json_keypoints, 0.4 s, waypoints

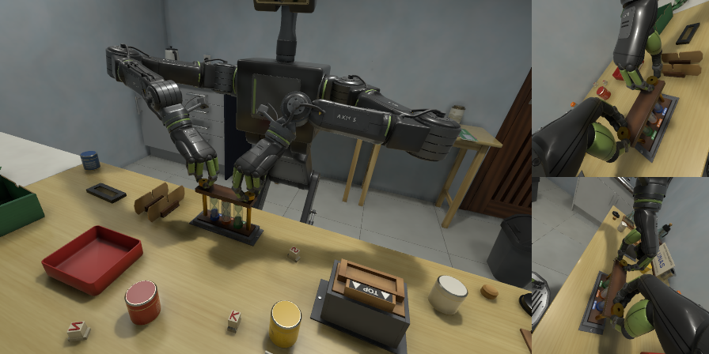R 423 -65 131, 0 -1 -100, 26 97 -1, 18, tips 16 30 124, 24 63 125, 6 63 125, -10 43 56, -22 42 51. L 426 68 133, -1 -1 -100, -85 53 1, 18, tips 14 -29 124, 24 -62 126, 6 -63 125, -10 -42 56, -22 -41 51. Base. Camera 913 278 466, -83 -29 -48, -37 93 7
{"right": {"points": [423.6, -63.9, 250.9, 418.5, -83.2, 131.1, 428.2, -46.5, 130.8], "thumb": [15.7, 30.0, 124.0], "index": [24.1, 62.8, 125.5], "middle": [6.5, 63.2, 124.8], "ring": [-10.3, 42.5, 56.0], "little": [-22.0, 41.8, 50.7]}, "left": {"points": [427.6, 69.0, 252.7, 409.8, 78.0, 132.9, 442.3, 57.7, 132.7], "thumb": [14.1, -29.4, 124.0], "index": [23.8, -62.4, 125.6], "middle": [6.0, -63.0, 124.7], "ring": [-10.3, -42.2, 56.3], "little": [-21.7, -41.3, 51.3]}, "base": [0.0, 0.0, 0.000]}

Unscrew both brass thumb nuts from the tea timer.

{"right": {"points": [424.6, -65.2, 251.5, 430.0, -75.6, 131.5, 418.4, -55.2, 131.5], "thumb": [15.1, 42.9, 120.1], "index": [22.7, 55.8, 123.2], "middle": [6.3, 56.2, 122.1], "ring": [-10.7, 42.8, 55.7], "little": [-21.7, 42.0, 50.5]}, "left": {"points": [428.4, 68.5, 249.6, 414.5, 66.0, 129.9, 437.5, 70.9, 129.4], "thumb": [18.1, -43.4, 120.0], "index": [22.2, -54.0, 123.0], "middle": [5.7, -57.2, 122.3], "ring": [-10.2, -43.6, 55.6], "little": [-21.3, -41.3, 51.2]}, "base": [-0.1, -0.3, 0.000]}
